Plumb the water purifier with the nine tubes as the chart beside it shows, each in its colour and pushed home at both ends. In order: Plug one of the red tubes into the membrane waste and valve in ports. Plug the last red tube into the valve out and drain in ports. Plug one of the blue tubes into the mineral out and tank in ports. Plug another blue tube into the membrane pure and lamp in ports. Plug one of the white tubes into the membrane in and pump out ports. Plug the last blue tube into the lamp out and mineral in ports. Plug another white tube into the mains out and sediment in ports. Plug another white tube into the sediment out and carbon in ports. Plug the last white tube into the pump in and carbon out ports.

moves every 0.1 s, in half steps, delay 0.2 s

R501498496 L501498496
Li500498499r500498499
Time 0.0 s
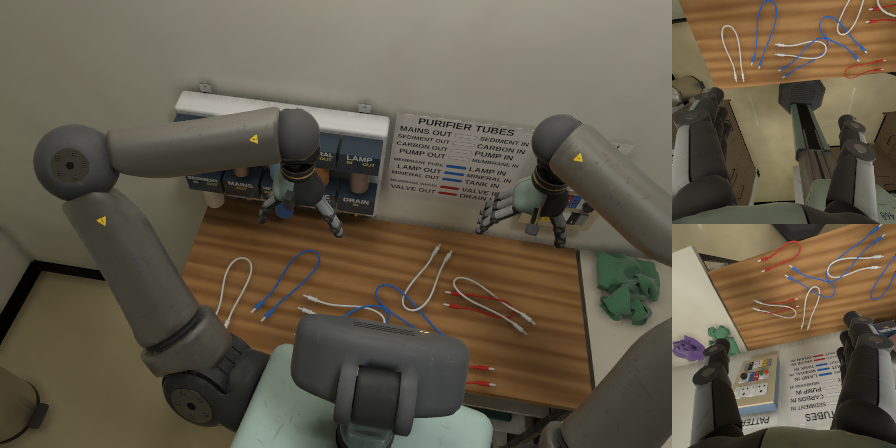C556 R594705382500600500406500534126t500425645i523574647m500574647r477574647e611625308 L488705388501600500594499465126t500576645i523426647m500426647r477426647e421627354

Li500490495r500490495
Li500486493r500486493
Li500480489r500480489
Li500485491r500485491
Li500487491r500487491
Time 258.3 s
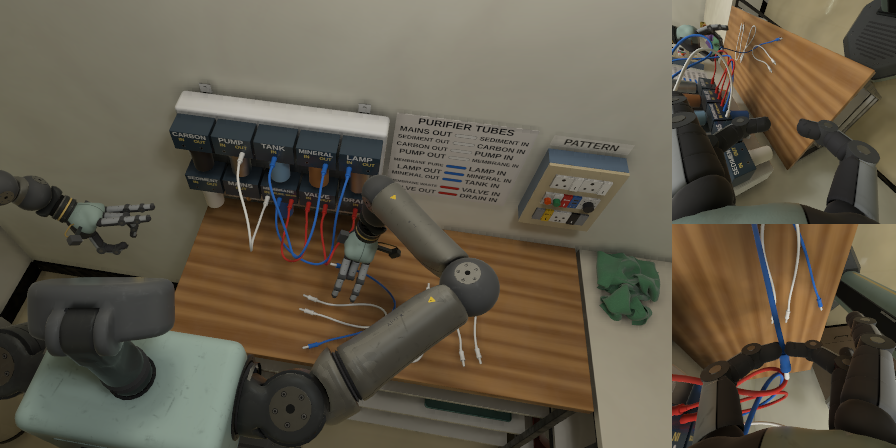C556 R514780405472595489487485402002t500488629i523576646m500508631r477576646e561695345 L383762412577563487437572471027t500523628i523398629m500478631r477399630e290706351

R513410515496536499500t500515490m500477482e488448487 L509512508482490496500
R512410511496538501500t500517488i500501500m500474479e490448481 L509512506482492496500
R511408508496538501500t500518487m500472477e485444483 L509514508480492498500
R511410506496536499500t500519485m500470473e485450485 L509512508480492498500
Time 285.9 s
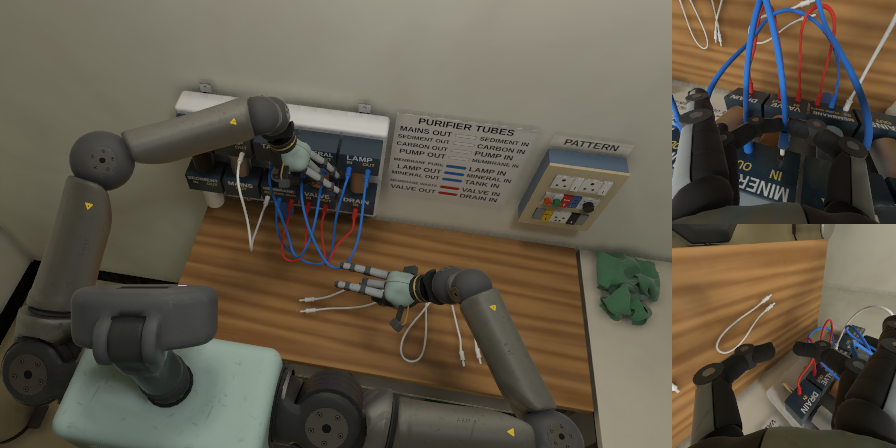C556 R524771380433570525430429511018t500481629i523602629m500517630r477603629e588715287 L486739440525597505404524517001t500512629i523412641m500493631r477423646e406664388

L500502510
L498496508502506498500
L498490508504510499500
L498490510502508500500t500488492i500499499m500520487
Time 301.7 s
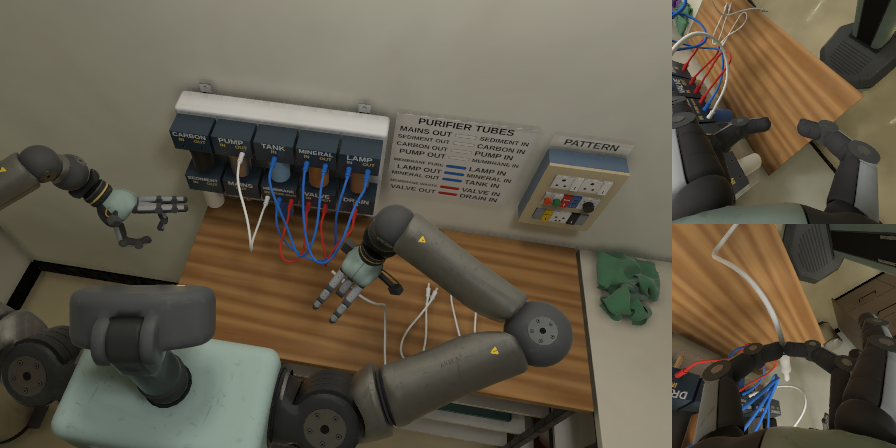C556 R510755379470595500442482421000t500490629i523586641m500507631r477586641e581686321 L399756412564575481428549451027t500523629i523397629m500478630r477398629e311694360

R438442514495536503500t500516488i500498501m500475480 L492518500485490495500
R438442514495536503500 L492518500485488495500
R437440516497538504500t500517488i500498501m500474479r500498501 L492518500487488493500
R438442514498538502500t500517487i500498501m500473478 L490518498487490493500
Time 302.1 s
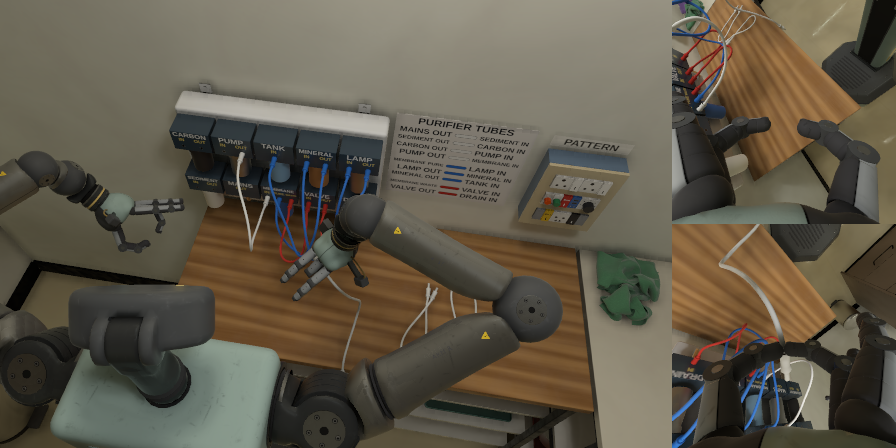C556 R496742382470595507422479441000t500490629i523584642m500507631r477584642e576678327 L397761412569569478434546440027t500523629i523397629m500478630r477398629e310697360

R438442514496538501500e455452531 L490518498487490495500e498522502
R437444516495536503500t500518486i500498501m500472476r500498501e451452531 L490518500487488495500
R441446518497536504500 L492518500487488493500
R445450521498538502500t500519486i500498501m500471475r500498501 L492516500487490493500
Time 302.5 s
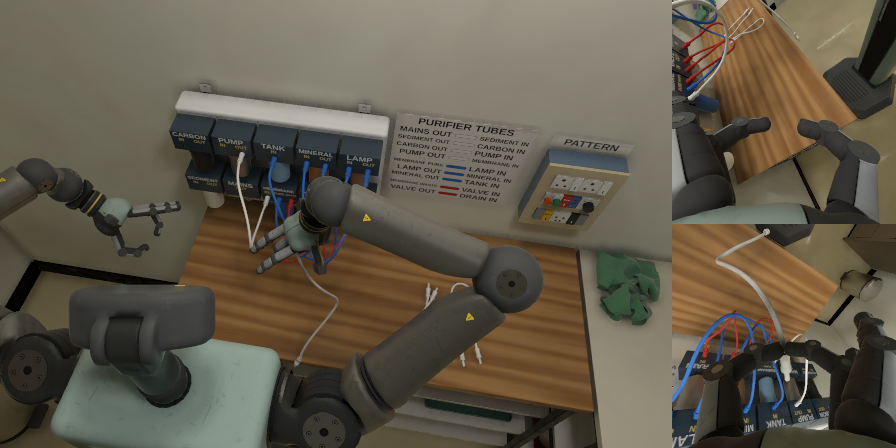C556 R482730386472595513409478466000t500490629i523582643m500508631r477583643e567668335 L395765413574564477442542430027t500523629i523397629m500478630r477398629e309702359

R448456526496538501500 L492518498487490495500
R449460530496536501500t500519485i500498501m500470473r500498501 L492518498485488495500
R452466533498536502500 L492518500485490493500
R451468537498536502500t500520484i500498501m500469472r500498501e434464521 L492516500487490493500
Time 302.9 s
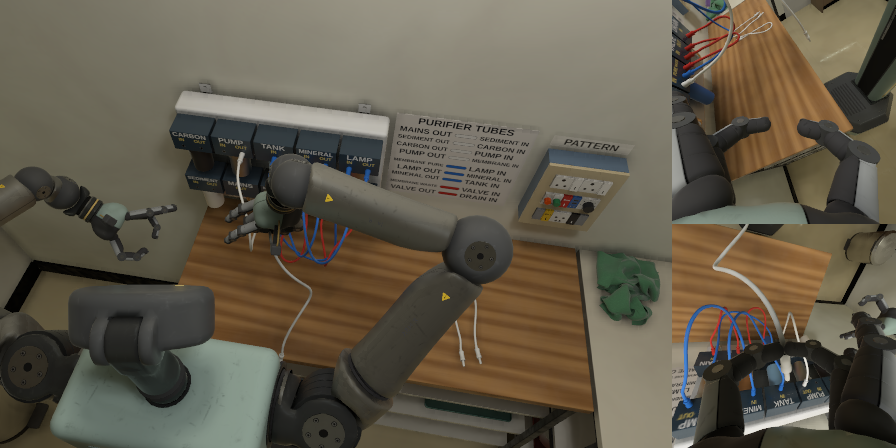C556 R470719392475595517403476494000t500491629i523581644m500508631r477581644e555658342 L392769413578558477450537422027t500523629i523397629m500478630r477398629e308705358

R453470537498538502500e427456509 L494516501487488493500
R455468538498538502500e427462509 L493518496487488495500
R455468538498536502500e425472515 L493518496487490495500
R455470540498536502500e420470510 L494516501487490493500
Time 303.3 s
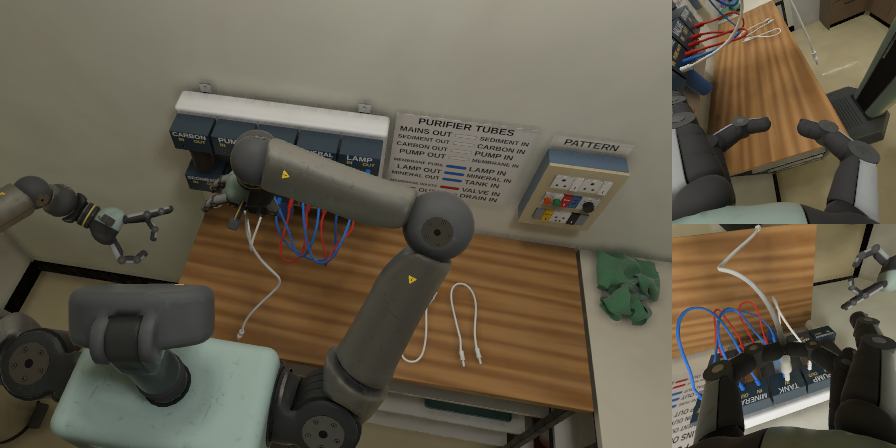C556 R459713401480596521406476522000t500491629i523579645m500508631r477579645e540650346 L390774414583551478459530414027t500523629i523397629m500478630r477398629e307708357

R455470540498536502500e415472505 L494518501485488493500
R455470540498536502500e412482510 L492518498487488495500
R453470537498538502500e407484505 L492518498487490495500
R453470537498536502500e400484499 L492516498487490493500
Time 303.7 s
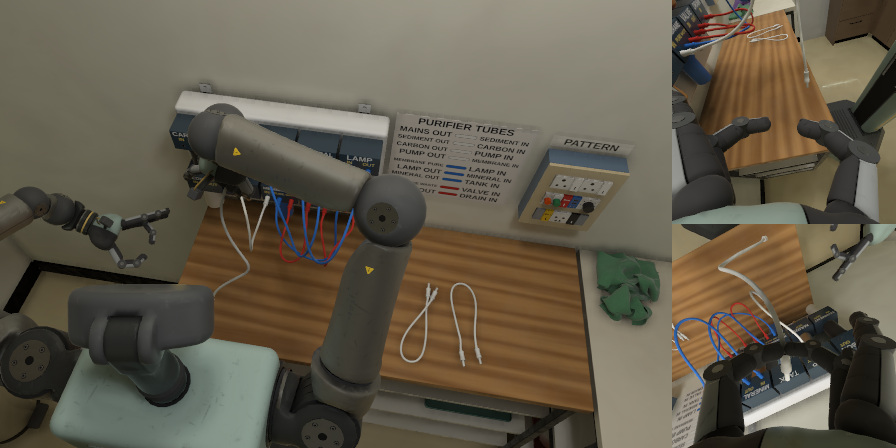C556 R448706410486596524416476548000t500491629i523579645m500508631r477579645e522643348 L388778414587545480467522408027t500523629i523397629m500478630r477398629e307710356

R457470538498534502500e398492499 L492516498487488493500
R467478530498528502500e415498498 L494512499489490496500
R478484518500520500500e438500493 L498508500492494498500
R492490507e466500497 L502502498
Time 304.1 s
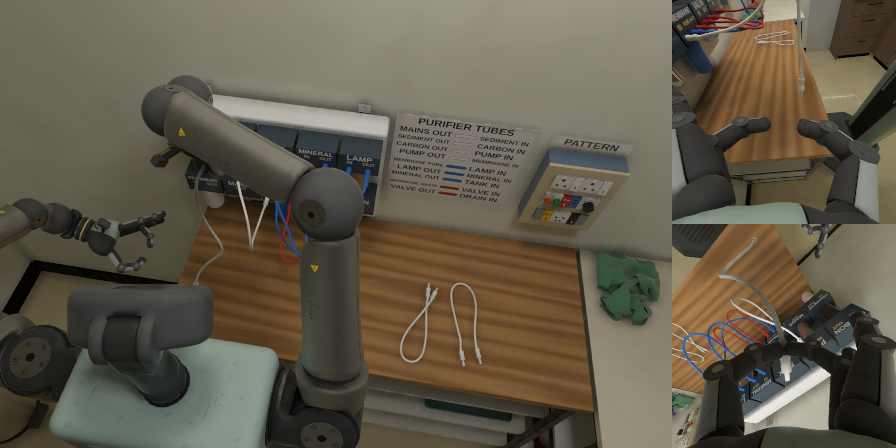C556 R438700419492597524432477569000t500491629i523579645m500508631r477579645e501640348 L386782414591539483476514404027t500523629i523397629m500478630r477398629e306713355

R502494500e485502501
R505498497500502502500e493504503
hold
hold
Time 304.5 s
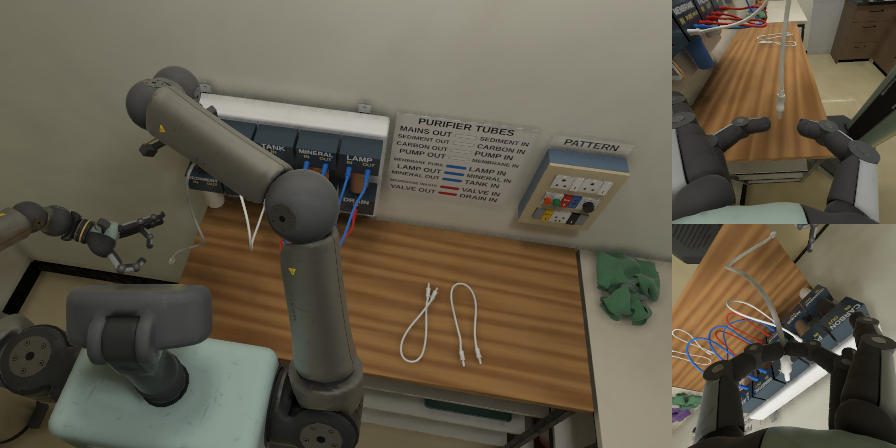C556 R436698421493597525436477574000t500491629i523579645m500508631r477579645e493640346 L386783415591538483477512403027t500523629i523397629m500478630r477398629e306713355

hold
hold
hold
R505498495 L503498496
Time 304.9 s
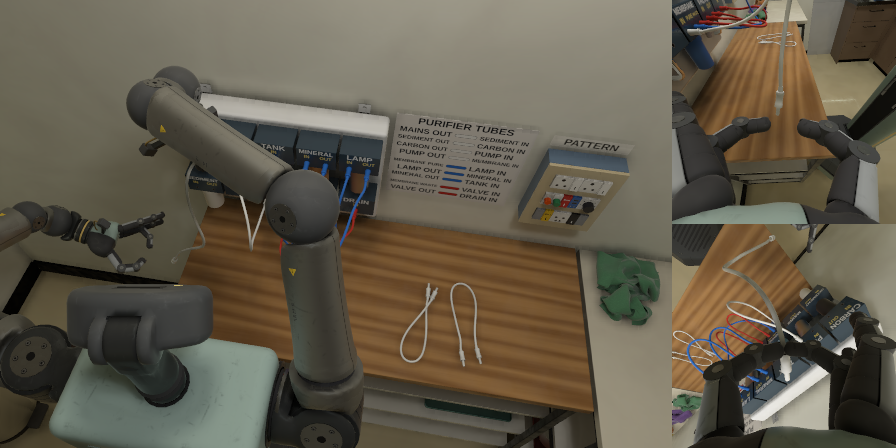C556 R435698421493597524437477574000t500491629i523579645m500508631r477579645e493640346 L386783415591538483477512403027t500523629i523397629m500478630r477398629e306713355

L503498496
L503498496
R503500496
hold
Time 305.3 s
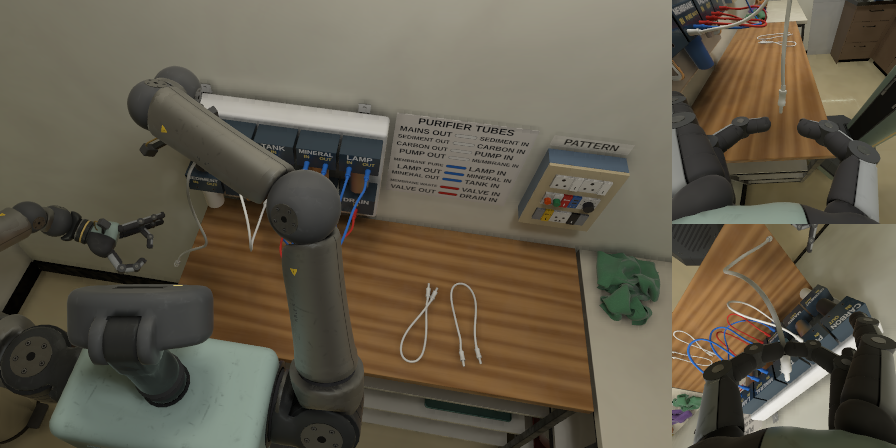C556 R436698421493597524437477574000t500491629i523579645m500508631r477579645e493640346 L386783414591538483477512403027t500523629i523397629m500478630r477398629e306714354

hold
hold
hold
hold
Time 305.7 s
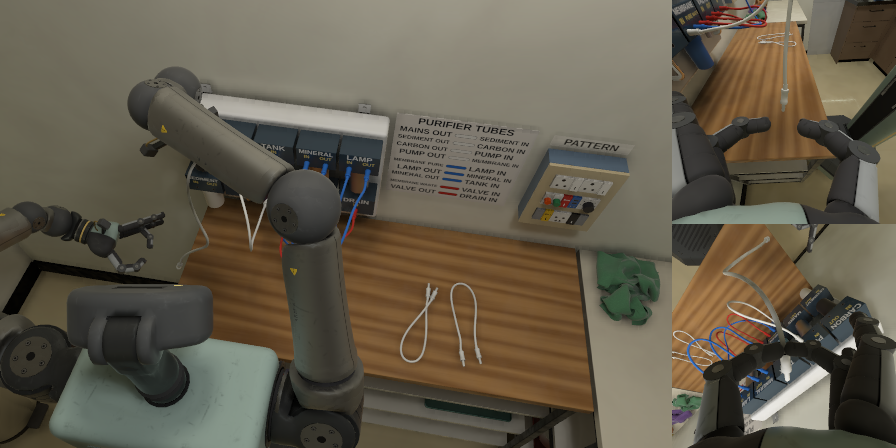C556 R436699421493597524437477574000t500491629i523579645m500508631r477579645e493640346 L386783414591538483477512403027t500523629i523397629m500478630r477398629e306714354

hold
hold
hold
hold
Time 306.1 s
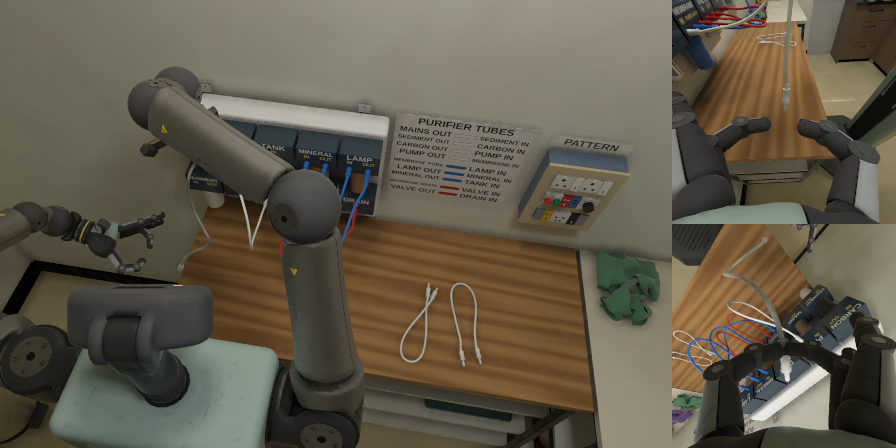C556 R436699421493597524437477574000t500491629i523579645m500508631r477579645e493640346 L386783414591538483477512403027t500523629i523397629m500478630r477398629e306714354

hold
hold
hold
hold
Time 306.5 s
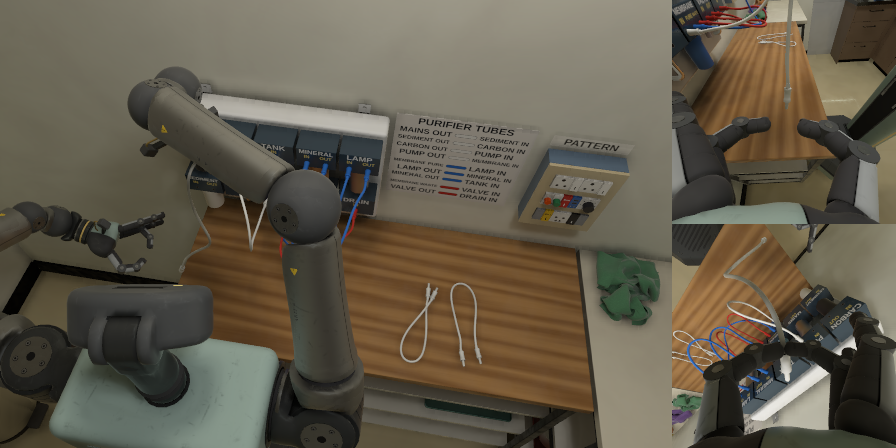C556 R436699421493597524437477574000t500491629i523579645m500508631r477579645e493640346 L386783414591538483477512403027t500523629i523397629m500478630r477398629e306714354

hold
hold
hold
hold
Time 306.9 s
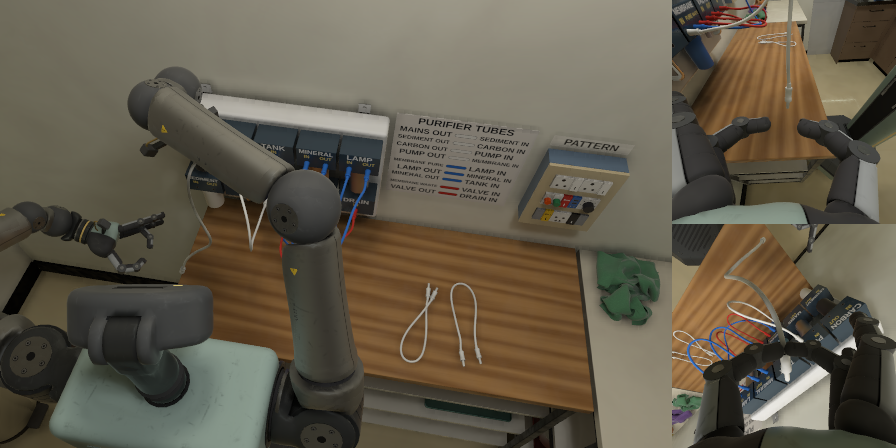C556 R436699421493597524437477574000t500491629i523579645m500508631r477579645e493640346 L386783414591538483477512403027t500523629i523397629m500478630r477398629e306714354

hold
hold
hold
hold
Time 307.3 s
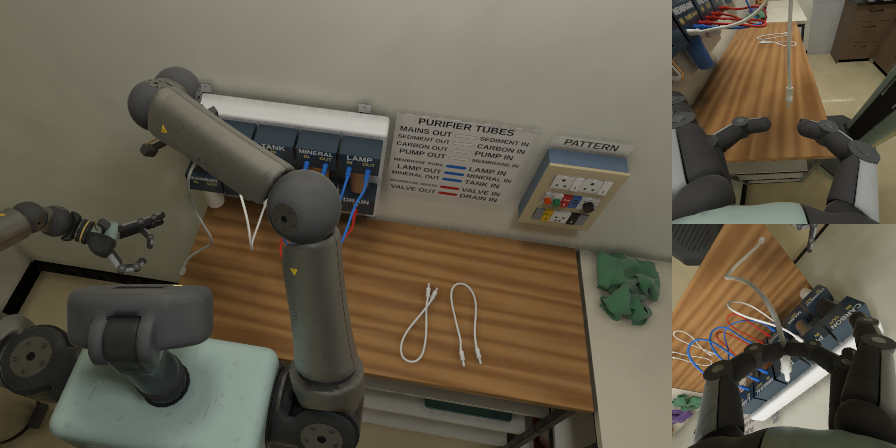C556 R436699421493597524437477574000t500491629i523579645m500508631r477579645e493640346 L386783414591538483477512403027t500523629i523397629m500478630r477398629e306714354

hold
hold
hold
hold
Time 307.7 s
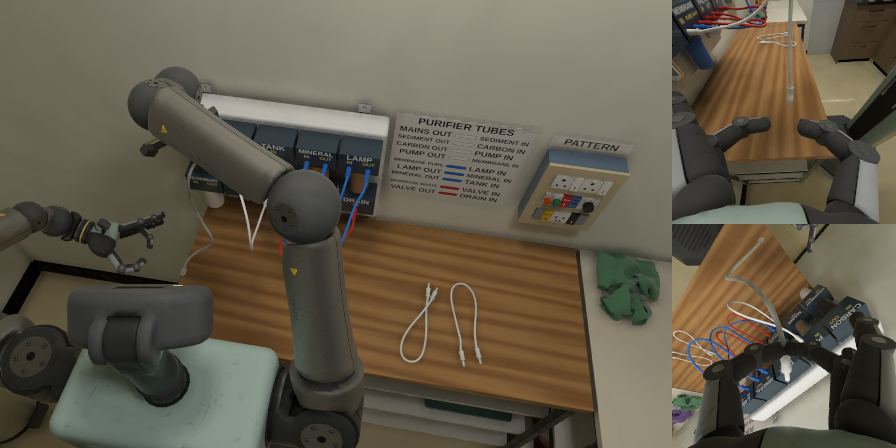C556 R436699421493597524437477574000t500491629i523579645m500508631r477579645e493640346 L386783414591538483477512403027t500523629i523397629m500478630r477398629e306714354

hold
hold
hold
L520502492498502502500
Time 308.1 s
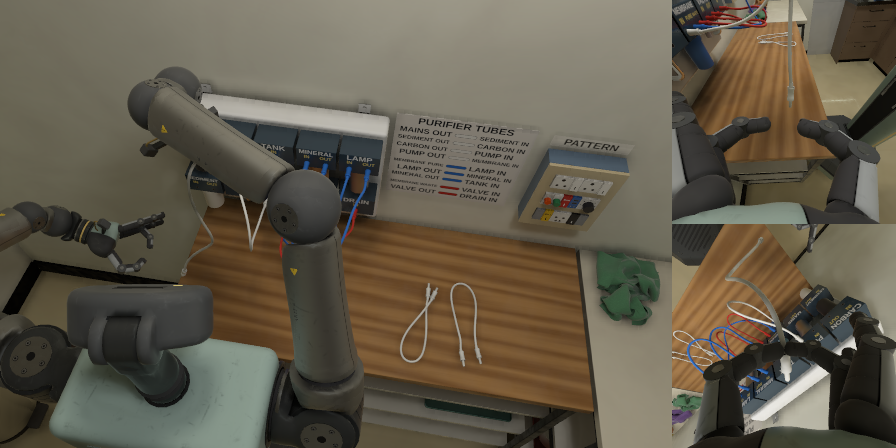C556 R436699421493597524437477574000t500491629i523579645m500508631r477579645e493640346 L386783414591538483477512403027t500523629i523397629m500478630r477398629e306714354

L538506485495502503500
L555508479492504507500
L562510476491504506500
L553508480492504507500
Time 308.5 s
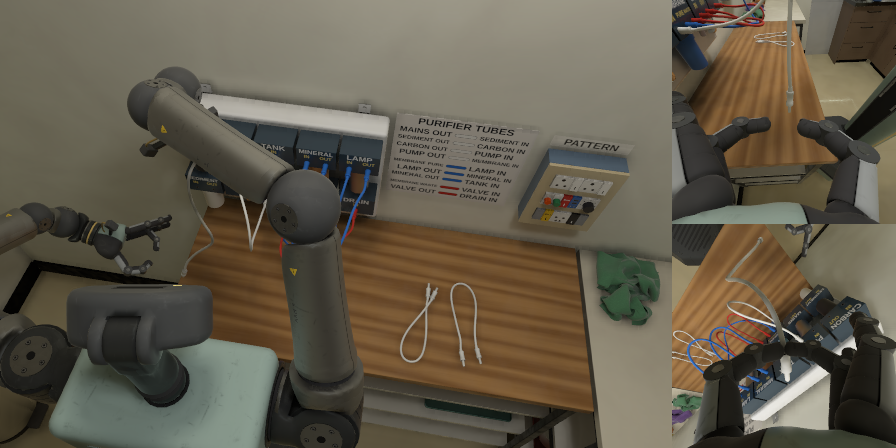C556 R436699421493597524437477574000t500491629i523579645m500508631r477579645e493640346 L391784413590539481476509403027t500523629i523397629m500478630r477398629e307714356

L536506485495502505500
L520502490
L507500495
hold
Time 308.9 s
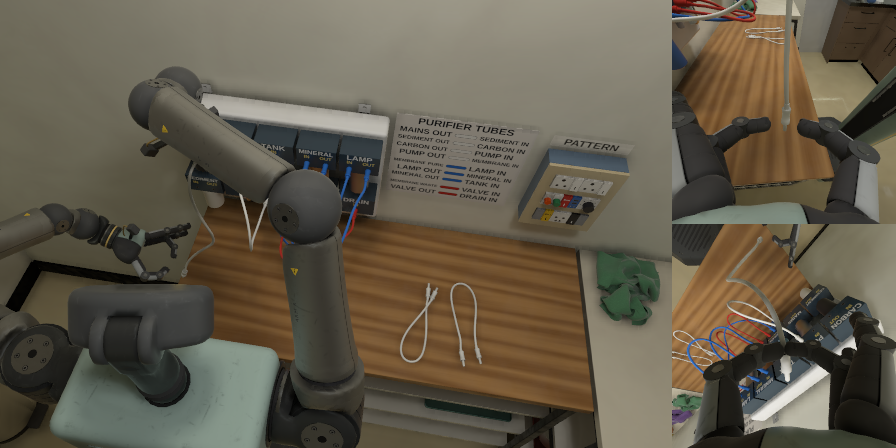C556 R436699421493597524437477574000t500491629i523579645m500508631r477579645e493640346 L402786409588541476473503404027t500523629i523397629m500478630r477398629e309714360

hold
hold
L520504492500502500500
L536510485
L538510485
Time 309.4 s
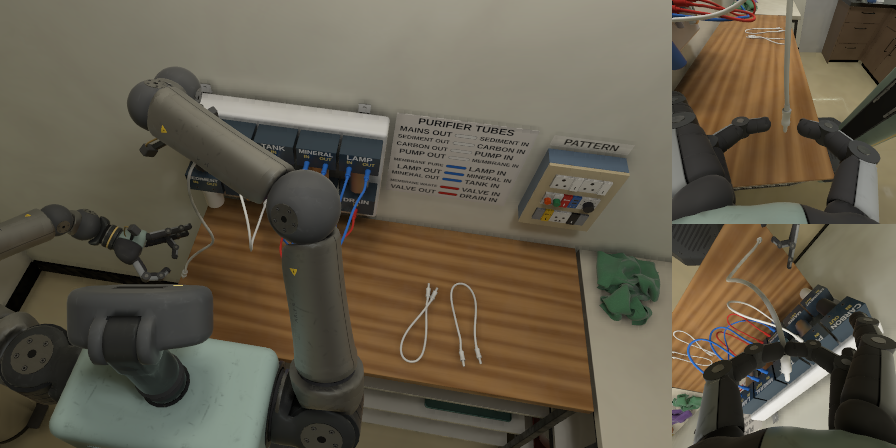C556 R436699421493597524437477574000t500491629i523579645m500508631r477579645e493640346 L402786409588541477473503404027t500523629i523397629m500478630r477398629e309715360

L529510488t500498500m500502500
L520506492t500497499m500503499e508498512
L513504495t500498500m500501500
L507500495
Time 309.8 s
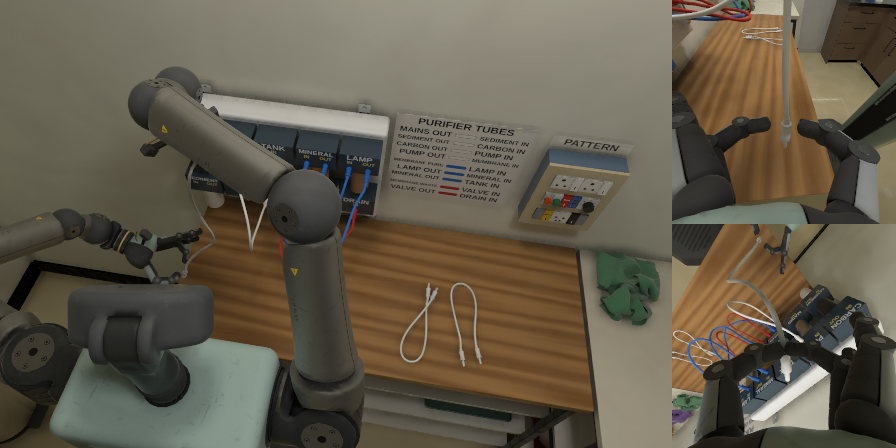C556 R436699421493597524437477574000t500491629i523579645m500508631r477579645e493640346 L409789407588541476472503404027t500523629i523397629m500479630r477398629e311716363

Lt500500501
hold
Lm500501500
Lt500496500m500505500
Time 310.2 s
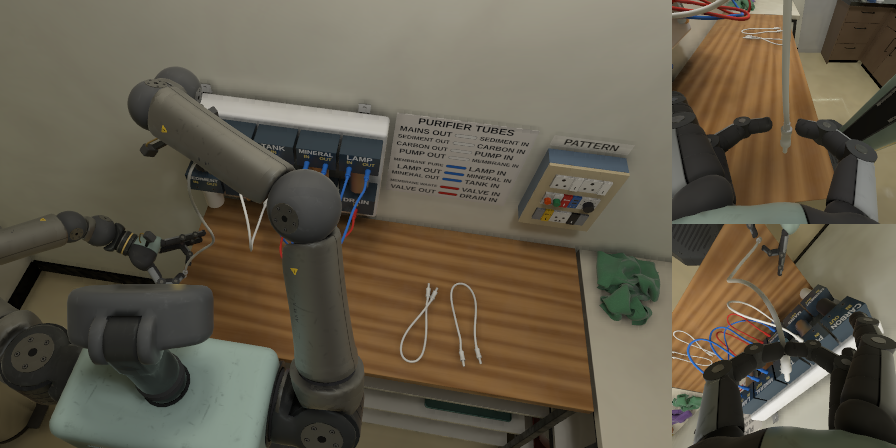C556 R436699421493597524437477574000t500491629i523579645m500508631r477579645e493640347 L410790407588541476472503404024t500521629i523397629m500480630r477398629e311716364

Lt500495500
Lm500505500
Lt500496500m500505500
Lt500497500m500505500
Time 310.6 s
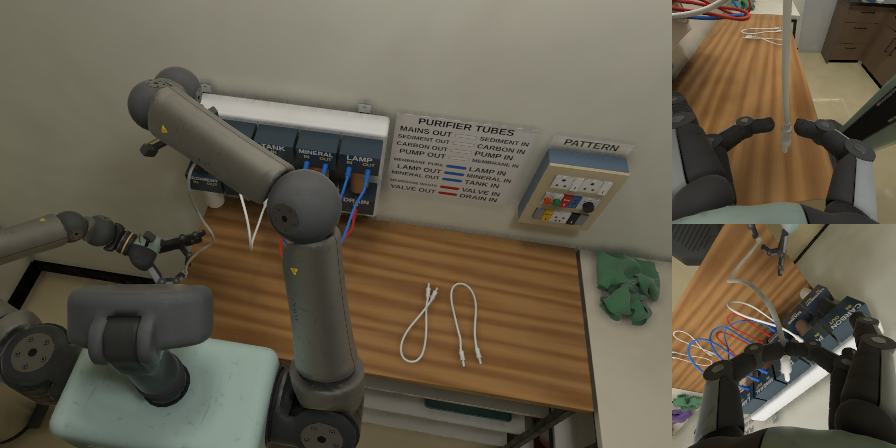C556 R436699421493597524437477574000t500491629i523579645m500508631r477579645e493640347 L410790407588541476472503404018t500519629i523397629m500483630r477398629e311716364

Lt500497500m500505501
Lt500496499m500505500
Lt500496500m500505500
Lt500496500m500505500
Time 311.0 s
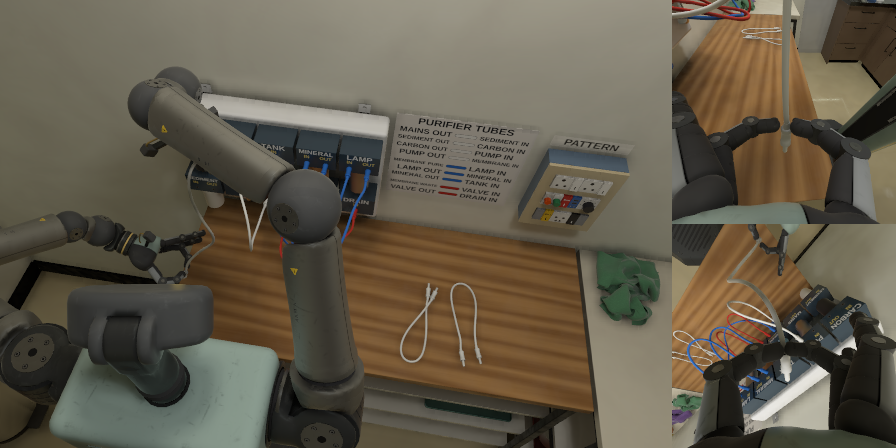C556 R436699421493597524437477574000t500491629i523579645m500508631r477579645e493640347 L410790407588541476472503404009t500515629i523397629m500489631r477398629e311716364

Lt500496500m500504500
Lt500497497m500506496
Lt500496497i500502501m500507495r500502501
Li500502502m500507496r500502502
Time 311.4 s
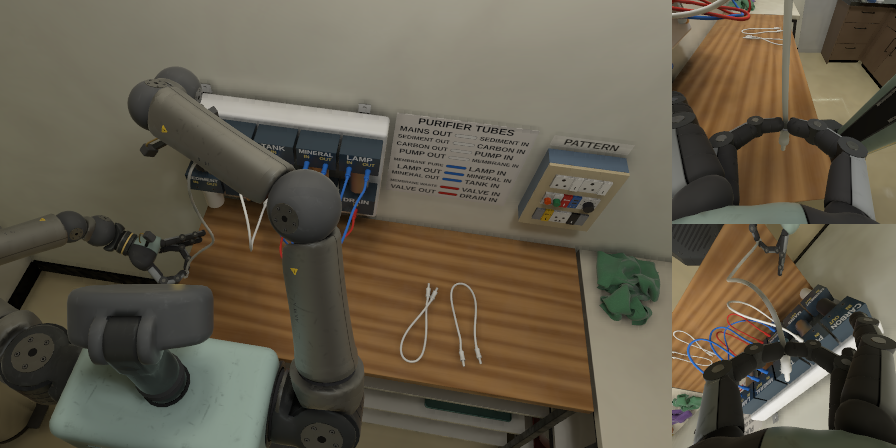C556 R436699421493597524437477574000t500491629i523579645m500508631r477579645e493640347 L410790407588541476472503404002t500512630i523397629m500492632r477398629e311716364

Li500502502m500507496r500503502
Lt500495497i500504504m500508495r500504503
Li500502502m500509495
Lt500494497i500502501r500504503
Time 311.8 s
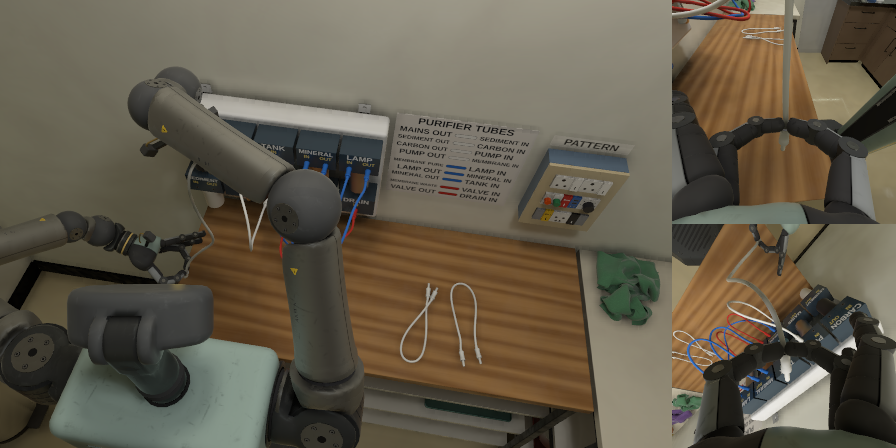C556 R436699421493597524437477574000t500491629i523579645m500508631r477579645e493640347 L410790407588541476472503404001t500512629i523399631m500493631r477401632e311716364

Lm500511494
Lt500493496i500501501m500511493r500503502
Li500504503m500512493r500502502
Lt500492495m500513492r500502502
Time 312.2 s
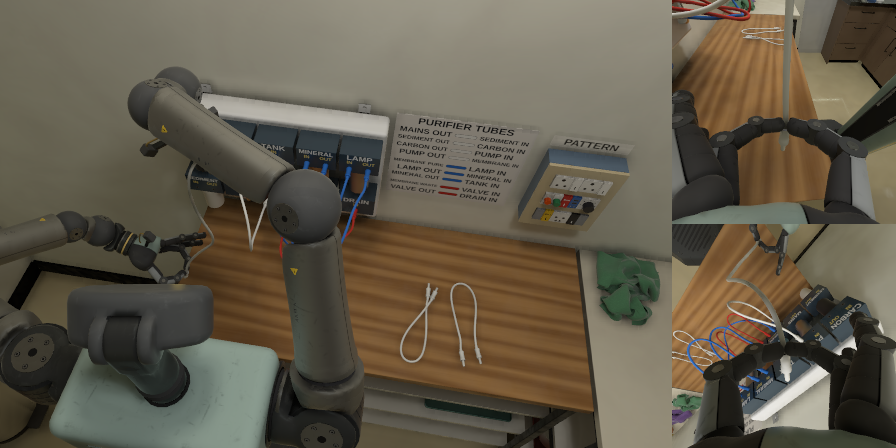C556 R436699421493597524437477574000t500491629i523579645m500508631r477579645e493640347 L410790407588541476472503404001t500512629i523403633m500493631r477405635e311716364

Li500502502m500513491
Lt500491495i500503502m500514491r500502501
Lt500491494i500502501m500515490r500501500
Lt500490494i500501500r500501501
Li500502501m500516489r500502501
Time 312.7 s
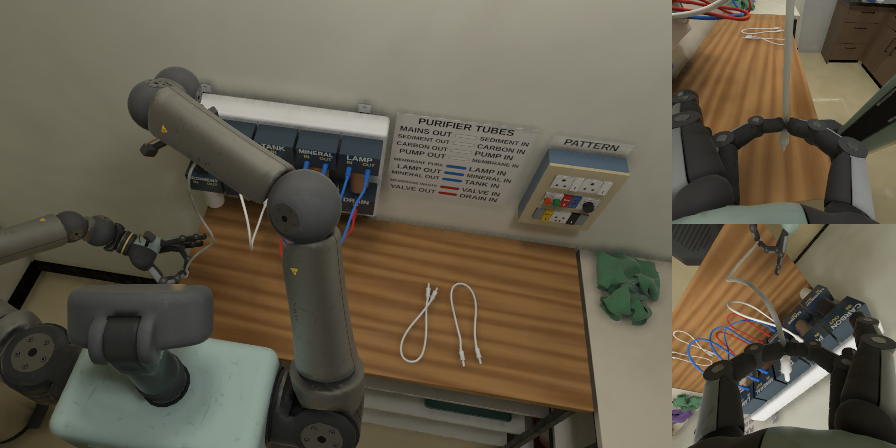C556 R436699421493597524437477574000t500491629i523579645m500508631r477579645e493640347 L410790407588541476472503404001t500512629i523407637m500493631r477408637e311716364

Lr500502501
Lt500494495i500499499m500511492r500499499
Lt500501498i500493495m500499497r500492494
Lt500506500i500490493m500491499r500489492
Lt500507501i500492494m500489500r500491493
Lt500506501i500495496
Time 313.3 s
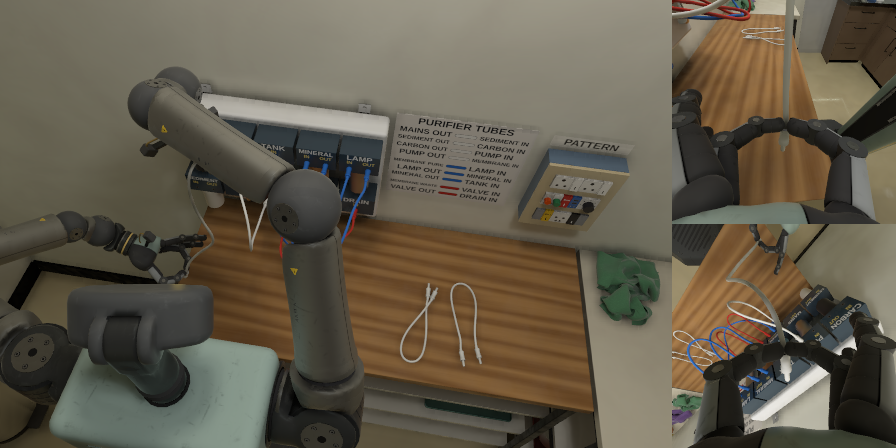C556 R436699421493597524437477574000t500491629i523579645m500508631r477579645e493640347 L410790407588541476472503404002t500512629i523407636m500493631r477407637e311716364

Lt500503500i500498498m500496500r500498498
Lm500499500
Lr500499499
hold
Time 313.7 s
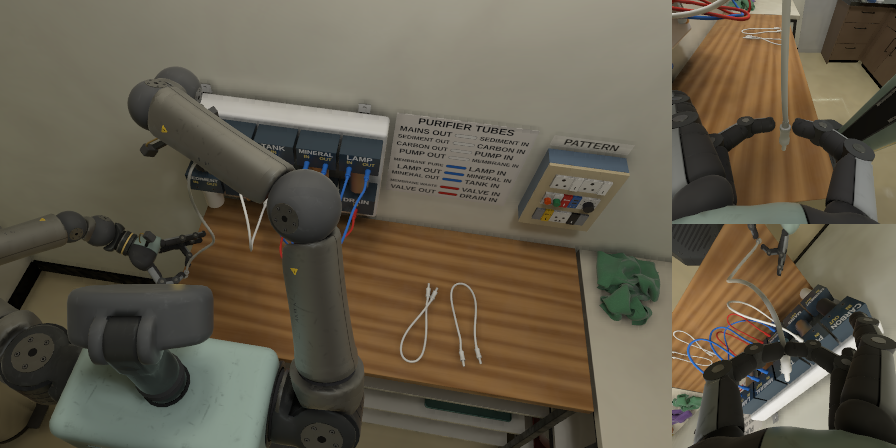C556 R436699421493597524437477574000t500491629i523579645m500508631r477579645e493640347 L410790407588541476472503404018t500518629i523399631m500483631r477398630e311716364

Li500497497
hold
hold
hold
L507502495
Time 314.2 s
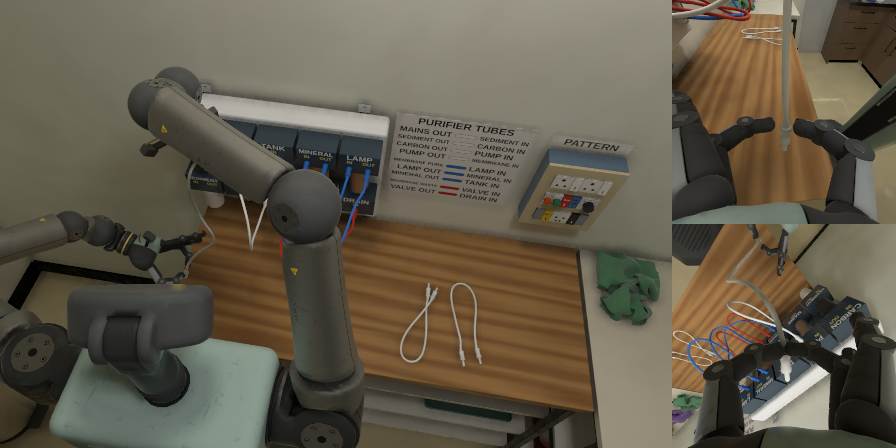C556 R436699421493597524437477574000t500491629i523579645m500508631r477579645e493640347 L410790407588541476472503404018t500519629i523399631m500483630r477398629e311716364

L511504494502500502500
L513504495
L511502494
hold
hold
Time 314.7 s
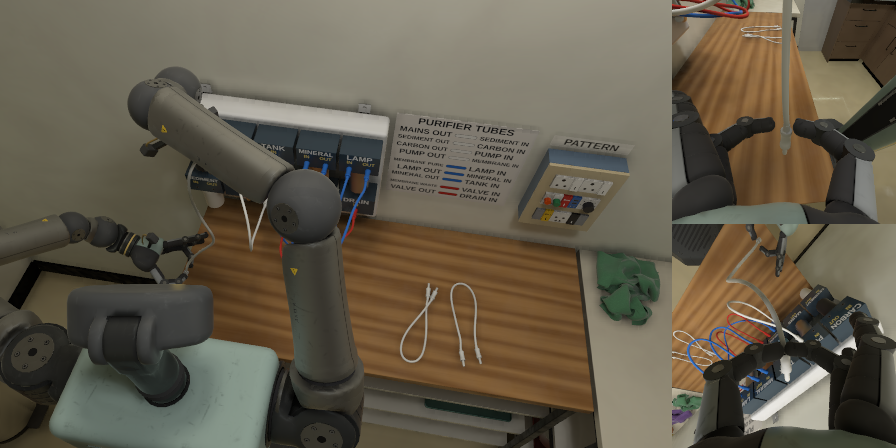C556 R436699421493597524437477574000t500491629i523579645m500508631r477579645e493640347 L412791406587542476472503404018t500519629i523399631m500483630r477398629e312716365

Lt500498500i500498498m500502500
Lt500495500m500505500
hold
Lt500496500m500505500
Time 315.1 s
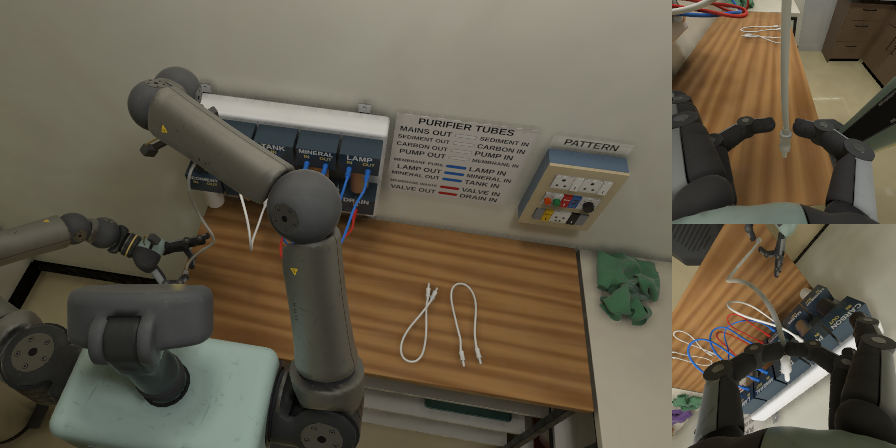C556 R436699421493597524437477574000t500491629i523579645m500508631r477579645e493640347 L413791406587542476472503404017t500518629i523400631m500484630r477398629e312716365

Lt500497500m500505500
Lt500497500m500505500
Lt500496500m500505500
Lt500496500m500505500
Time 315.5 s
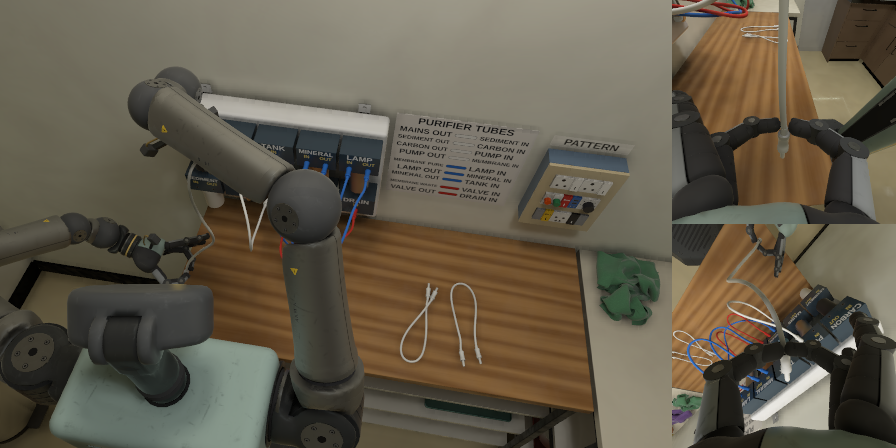C556 R436699421493597524437477574000t500491629i523579645m500508631r477579645e493640347 L413791406587542476472503404006t500514629i523400631m500490631r477398629e312716365

Lt500496500m500504500
Lt500496500
Lt500498500m500501500
Lt500493495i500499499m500513492r500503502
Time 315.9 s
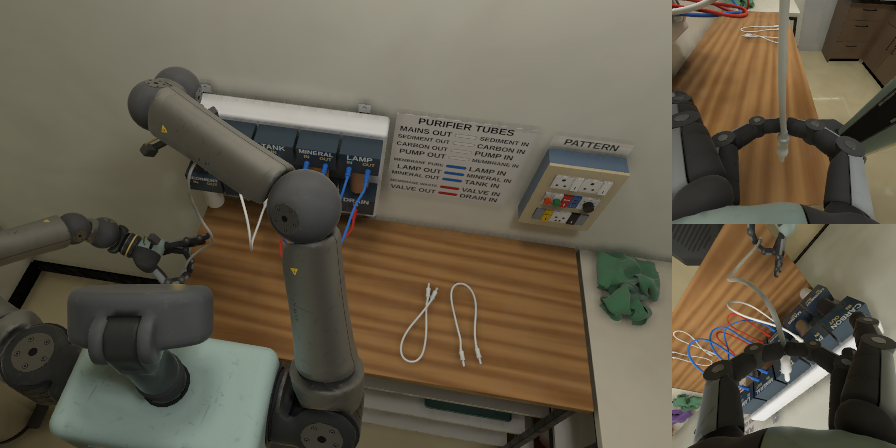C556 R436699421493597524437477574000t500491629i523579645m500508631r477579645e493640347 L413791406587542476472503404000t500510629i523400631m500495631r477398629e312716365

Lt500485489i500502502m500524481r500506505
Lt500480484i500505504m500530472r500506505
Li500507505r500506505
Li500507505m500528474r500506505
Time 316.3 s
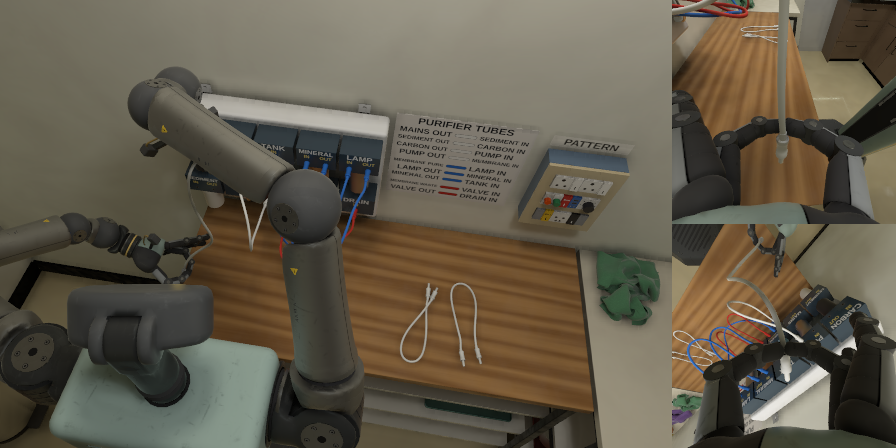C556 R436699421493597524437477574000t500491629i523579645m500508631r477579645e493640347 L413791406587542476472503404000t500508628i523402633m500497630r477401632e312716365

Li500507505r500507505
Li500507504r500507504
Li500506504r500507504
Li500504503r500507504
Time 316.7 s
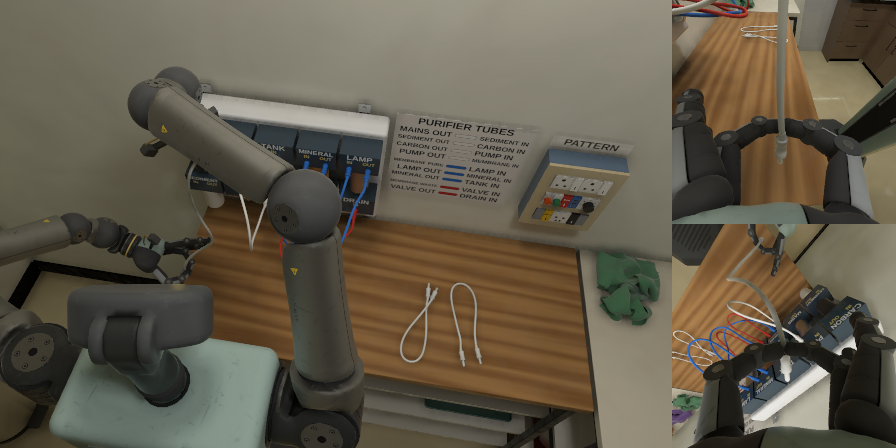C556 R436699421493597524437477574000t500491629i523579645m500508631r477579645e493640347 L413791406587542476472503404000t500507628i523410639m500497630r477409638e312716365

Li500504502r500507504
Lt500484486i500503501m500526476r500507504
Lt500487490i500503502m500522482r500507503
Lt500491492i500507503m500516487r500507503
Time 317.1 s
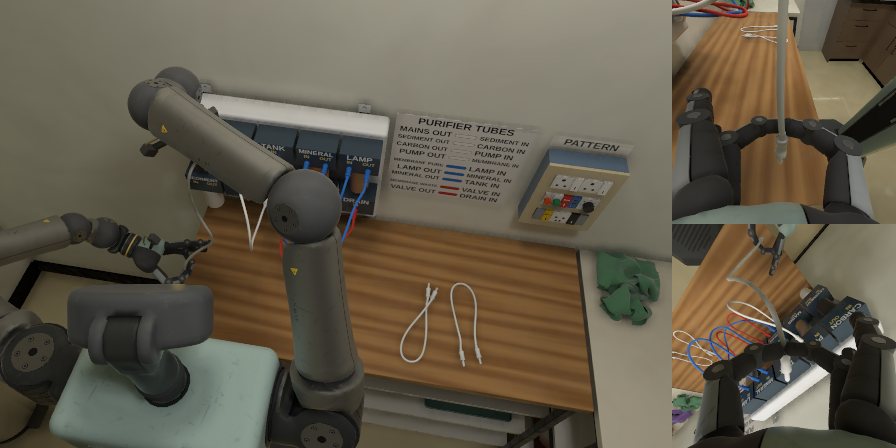C556 R436699421493597524437477574000t500491629i523579645m500508631r477579645e493640347 L413791406587542476472503404000t500507628i523416643m500497630r477417643e312716365

Lt500495495m500511492r500507503
Lt500497496i500504502m500507494r500506502
Lt500503498i500494497m500500497r500496498
Lt500512500i500483490m500487500r500483491
